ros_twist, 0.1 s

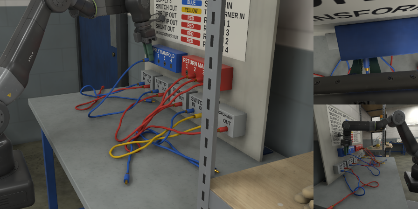R 714 200 212, 21 -4 -98, -2 -100 4, 13. Base. Camera 59 -1128 498, 44 84 -31, 89 -46 1

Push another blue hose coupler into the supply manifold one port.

twist: {linear: {x: 0.001, y: -0.003, z: -0.013}, angular: {x: -0.09, y: 0.01, z: 0.01}}
gripper: {position: 0.000}
cmd_vel: {linear: {x: 0.000, y: 0.000}, angular: {z: 0.00}}
